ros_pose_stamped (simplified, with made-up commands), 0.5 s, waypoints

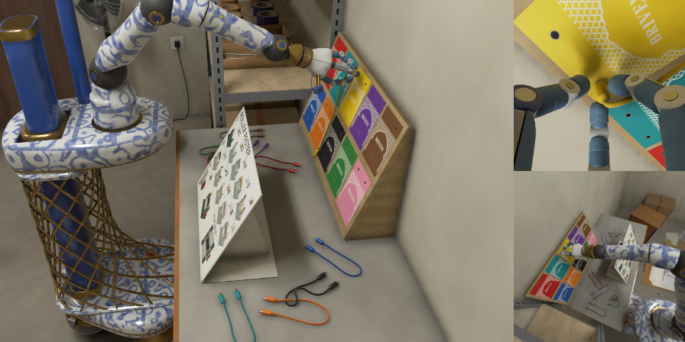R 773 -138 333, 91 11 -39, -25 91 -34, 20, tips 0 -18 147, 16 9 147, -15 9 147. Base. Camera 328 -1496 963, 10 81 -57, 99 -12 -1
pose: {position: {x: 0.7733, y: -0.1382, z: 0.3330}, orientation: {x: -0.204, y: 0.809, z: -0.072, w: 0.546}}
gripper: {position: 0.0200}
thumb: {thumb_x: 0.0000, thumb_y: -0.0181, thumb_z: 0.1468}
index: {index_x: 0.0159, index_y: 0.0088, index_z: 0.1466}
middle: {middle_x: -0.0155, middle_y: 0.0087, middle_z: 0.1468}
base: {forward: 0.0000, left: 0.0000, turn_left: 0.000}

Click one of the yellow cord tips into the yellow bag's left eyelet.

pose: {position: {x: 0.7727, y: -0.1386, z: 0.3329}, orientation: {x: -0.204, y: 0.809, z: -0.072, w: 0.546}}
gripper: {position: 0.0000}
thumb: {thumb_x: 0.0000, thumb_y: -0.0075, thumb_z: 0.1443}
index: {index_x: 0.0054, index_y: 0.0030, index_z: 0.1431}
middle: {middle_x: -0.0037, middle_y: 0.0022, middle_z: 0.1430}
base: {forward: 0.0002, left: 0.0005, turn_left: 0.000}
